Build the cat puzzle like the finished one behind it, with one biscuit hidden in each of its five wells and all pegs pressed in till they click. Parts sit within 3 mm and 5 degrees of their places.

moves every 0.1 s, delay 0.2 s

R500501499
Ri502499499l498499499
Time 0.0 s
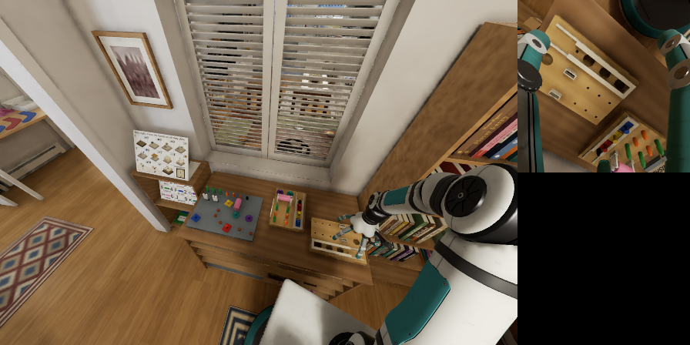C546 R609688336500600500412500547158t500410647i585472647m553573647r447573647l415472647e580546280 E529546

Ri510497495l490497495
R501500498i519494489l481494489
Ri518494489l482494489
Ri516495489l484495489
Ri512496491l488496491
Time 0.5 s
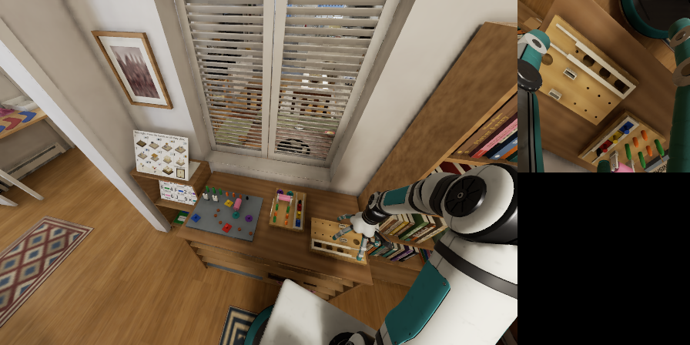C546 R609688336500600500412500547158t500410647i598468640m553573647r447573647l402468640e580546280 E529546

hold
hold
R499499499
R495493500
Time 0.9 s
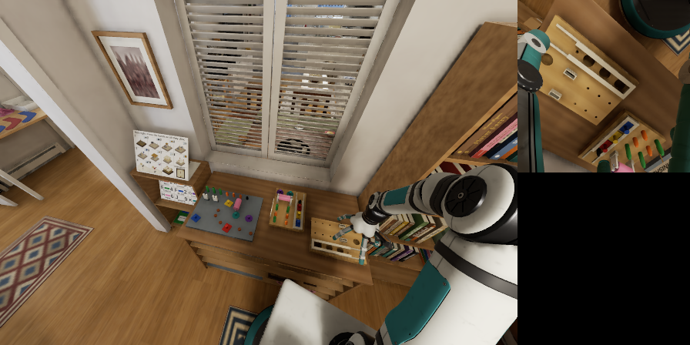C546 R609688336500600500412500547158t500410647i612463630m553573647r447573647l388463630e580546280 E529546

R489486502t500502500m499499500r501499500
R473485507500502500500t500505500m497496500r503496500
R456488511500503500500t500508500m495493500r505493500
R447493513500503500500t500510500m494492500r506492500
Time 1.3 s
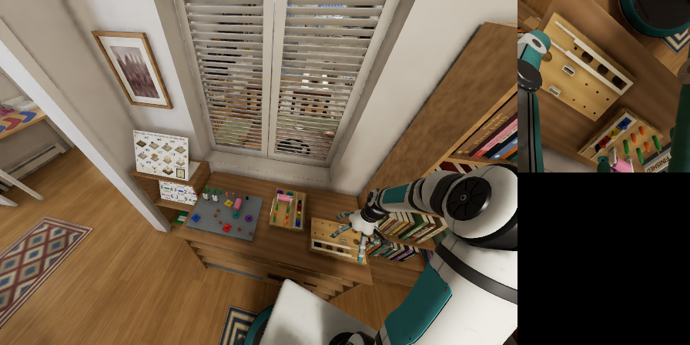C546 R606684337500600500412500547158t500411647i612464630m553572647r447572647l388464630e578545278 E529546

R446497513500503500500t500510500m494492500r506492500
R446499514500503501500t500508500m494492500r506492500
R446499514501502501500t500506500m494492500r506492500
R447498513501502501500t500505500m494491500r506491500
